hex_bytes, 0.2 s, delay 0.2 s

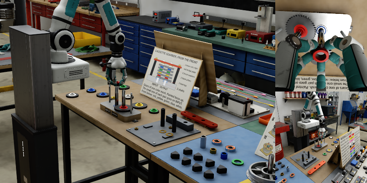R -105 654 2192, 0 100 0, 27 0 96, 32, tips 0 -24 146, 22 -7 145, 14 19 146, -14 20 145, -24 -7 145. Base. Camera 817, 0 31 95, 100 -2 0

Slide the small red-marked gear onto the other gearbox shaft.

8067F0872800800800E3E800800800800800800800800800800800800800800800800800800
